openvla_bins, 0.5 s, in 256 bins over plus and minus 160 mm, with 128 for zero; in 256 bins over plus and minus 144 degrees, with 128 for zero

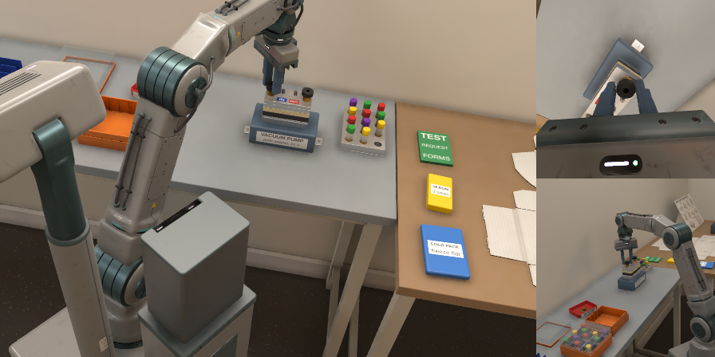R 9 -218 1329, -9 71 70, -53 -63 57, 29. Base. Camera 931, 9 -70 -70

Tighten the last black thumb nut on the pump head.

129 128 128 124 160 159 48 128 128 128
